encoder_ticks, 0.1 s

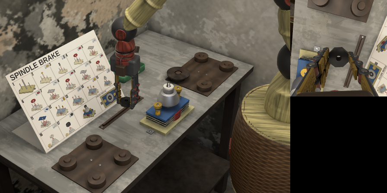R joints 1 14 34 93 1 39 -84, 581 -8 137, 1 1 -100, 99 -14 1, 43. Torso joints 263. Base. Camera 223 1225 1072, 19 -79 -58, -97 -22 -1
2061,2207,2434,3101,2055,2490,1096,43,263,0,0,2048

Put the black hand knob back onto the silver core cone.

2098,2142,2439,3161,2052,2499,833,33,263,0,0,2048
